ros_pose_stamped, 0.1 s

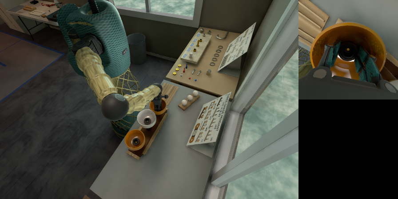R 508 -136 112, 0 0 -100, 27 -96 0, 51. Base. Camera 828 -752 1144, -33 51 -80, 90 43 -10
pose: {position: {x: 0.5077, y: -0.1362, z: 0.1121}, orientation: {x: 0.990, y: 0.138, z: 0.001, w: 0.002}}
gripper: {position: 0.0513}
base: {forward: 0.0000, left: 0.0000, turn_left: 0.000}

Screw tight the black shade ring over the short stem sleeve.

pose: {position: {x: 0.5068, y: -0.1361, z: 0.1118}, orientation: {x: 0.995, y: -0.103, z: -0.001, w: 0.000}}
gripper: {position: 0.0419}
base: {forward: 0.0000, left: 0.0000, turn_left: 0.001}
